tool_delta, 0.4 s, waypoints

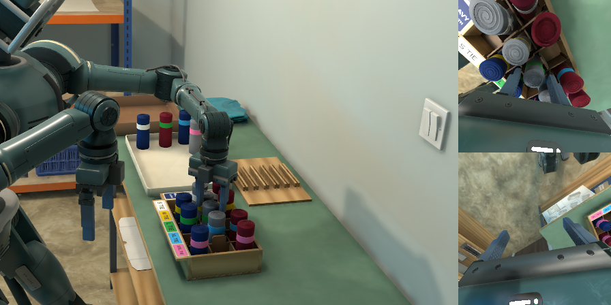R -202 640 1136, 0 100 0, 12 0 99, 110. L 4 805 1522, 0 100 -1, 87 -1 -49, 54. Base. Camera 921, 2 40 92, 100 -6 0

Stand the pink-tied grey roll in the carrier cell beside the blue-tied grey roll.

R500500500 L520486453500500500500 B500500500
